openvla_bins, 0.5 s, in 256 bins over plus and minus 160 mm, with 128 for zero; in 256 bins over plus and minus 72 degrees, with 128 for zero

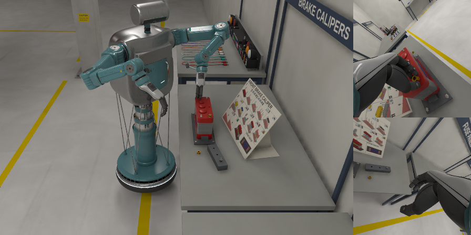R -92 -31 1476, -1 85 53, 82 31 -48, 59, tips 15 10 125, 24 84 125, 6 84 125. L 130 -130 1921, -2 85 52, -1 -52 85, 16, tips 15 -30 124, 25 -59 126, 6 -62 125. Base. Camera 1074, 1 -85 -53

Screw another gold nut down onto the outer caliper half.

128 128 128 128 128 128 156 128 128 128 128 128 128 128 128 128 117 127 127 128 128 128 50 128 128 128 128 127 128 128 128 128 128 128 128
